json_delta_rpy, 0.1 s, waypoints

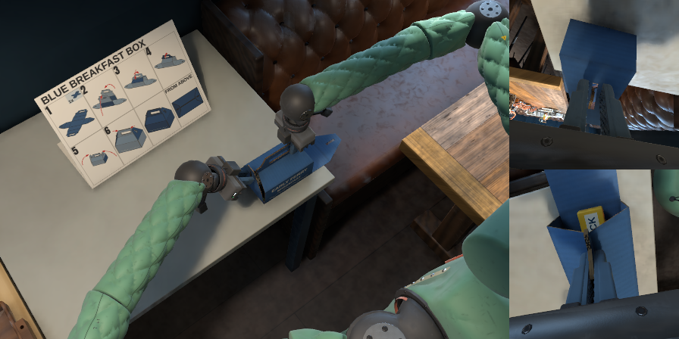R 649 53 109, 0 0 -100, -100 -10 0, 3. L 631 206 111, 7 -70 -71, 100 10 0, 14. Camera 31 549 1387, 42 -26 -87, -50 -86 1

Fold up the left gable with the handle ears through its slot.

{"right": {"position": {"x": -1.2, "y": -0.5, "z": -2.6}, "rotation": {"roll": -0.1, "pitch": -0.3, "yaw": 0.1}, "grip": 0.00}, "left": {"position": {"x": -1.2, "y": -0.1, "z": 0.9}, "rotation": {"roll": -0.1, "pitch": -0.2, "yaw": 0.0}}}
